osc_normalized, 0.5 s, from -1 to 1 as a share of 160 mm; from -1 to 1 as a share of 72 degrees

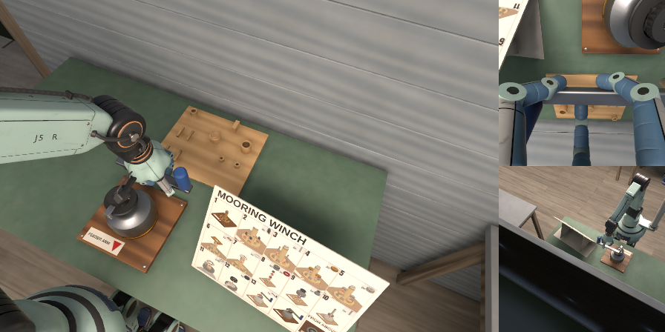R 375 -71 241, 14 -3 -99, 49 87 5, 36, tips 0 -29 145, 26 13 147, -18 9 145. Base. Camera 146 -375 867, 48 18 -86, 40 -92 4

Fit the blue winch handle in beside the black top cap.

[-0.408, -0.045, -0.105, -0.001, 0.004, 0.000, 0.69, 0.000, 0.000, 0.000, 0.000, 0.000, 0.000, 0.000, 0.000, 0.000, 0.000, 0.000, 0.000]
